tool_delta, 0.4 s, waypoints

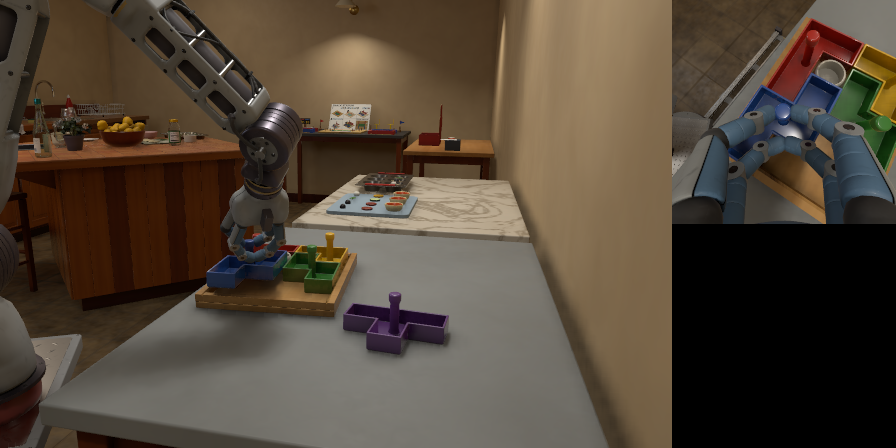R -147 272 940, -22 82 52, 92 0 39, 12, tips 19 -15 145, 18 13 145, -18 6 142, -18 -5 142. Camera 360, 0 23 97, 100 0 0

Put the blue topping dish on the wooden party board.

R494500509500500500488t500516493i500476488m500487494r500514493
